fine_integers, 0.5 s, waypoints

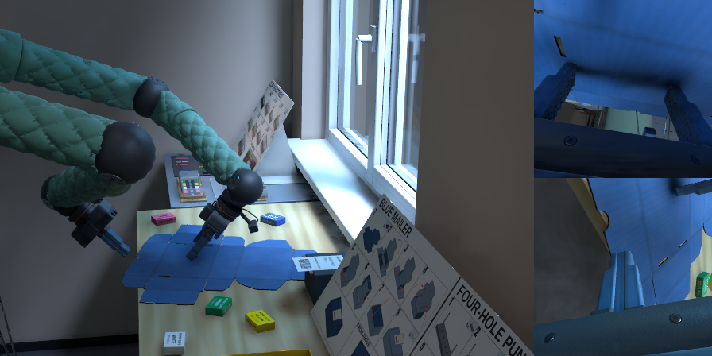R 517 15 38, 72 -7 -69, 69 -8 72, 0. L 686 78 18, -61 7 -79, -11 -99 0, 90. Base. Camera 834 -1845 798, 2 95 -30, 100 -2 0
51735,1453,3783,18280,16441,7074,0,68599,7846,1810,-29300,1656,10136,8974,0,0,0

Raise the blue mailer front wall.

52266,289,-890,18277,16429,7017,23,68237,7957,674,-29354,1585,10102,9000,-42,-12,-5
